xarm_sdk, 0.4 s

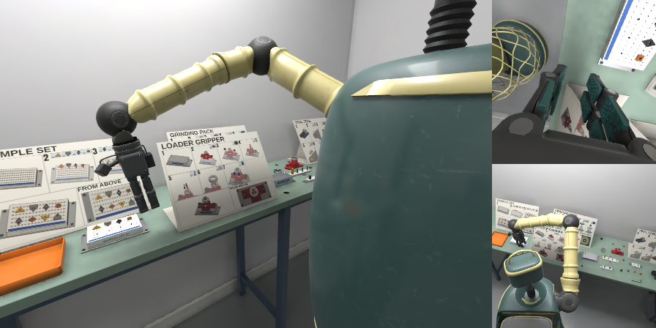R 619 182 1010, -5 -15 -99, 95 -30 0, 34. Base. Camera 35 418 1276, 64 -72 -28, -75 -66 -2
arm.set_servo_cartesian([618.8, 182.5, 1009.5, -179.8, 9.1, 72.4])
arm.set_gripper_position(260)
base.move(0.0, 0.0, 0.0)

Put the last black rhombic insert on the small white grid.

arm.set_servo_cartesian([572.6, 88.1, 1009.8, -179.6, 9.1, 69.7])
base.move(-0.1, 0.0, 0.0)
